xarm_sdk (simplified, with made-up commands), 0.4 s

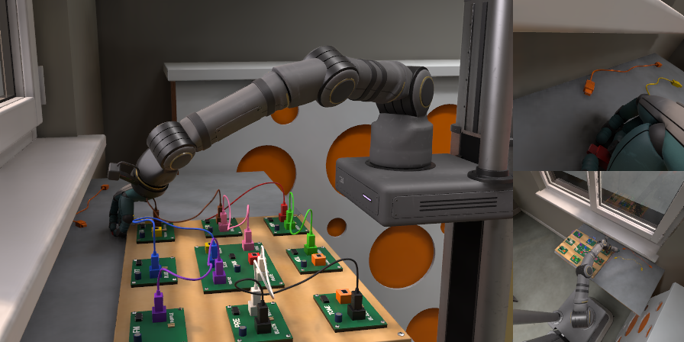R 663 146 799, 32 10 -94, 29 -96 0, 7, tips 15 25 90, 15 54 92, 5 36 62. Base. Camera 587 1147 1133, -17 -96 -22, -98 18 -1
arm.set_servo_cartesian([662.7, 146.0, 798.8, -179.7, -19.9, 17.0])
arm.set_gripper_position(78)
arm.move_thumb(15.4, 25.1, 90.3)
arm.move_index(14.6, 53.9, 91.5)
arm.move_middle(5.4, 36.3, 62.1)
base.move(0.0, 0.0, 0.0)

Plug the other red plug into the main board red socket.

arm.set_servo_cartesian([662.6, 146.2, 795.8, -179.9, -20.0, 17.2])
arm.set_gripper_position(20)
arm.move_thumb(14.5, 29.2, 90.3)
arm.move_index(15.6, 48.8, 91.4)
arm.move_middle(5.4, 36.4, 62.3)
base.move(-0.1, 0.0, 0.0)
